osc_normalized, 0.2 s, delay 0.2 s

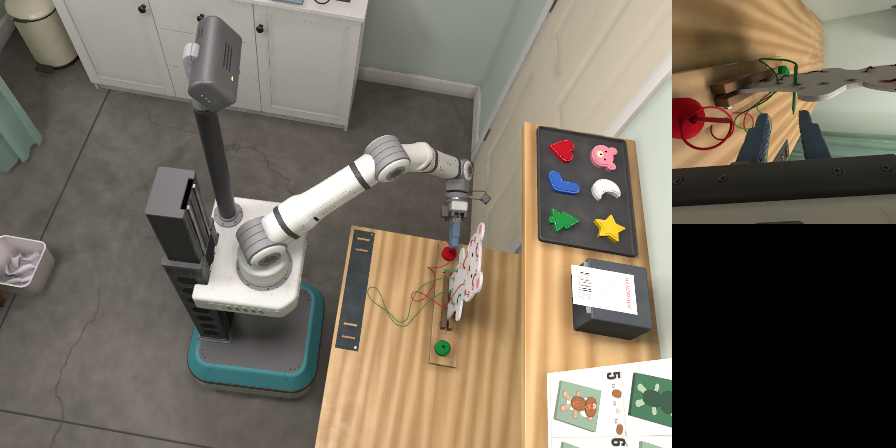R 614 127 145, 3 -94 -35, -5 -35 94, 30. Base. Camera 239 -630 1615, 1 47 -89, 99 11 7

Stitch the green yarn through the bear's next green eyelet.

[-0.077, -0.135, -0.006, 0.039, 0.034, -0.022, 0.45, 0.000, 0.000, 0.000]
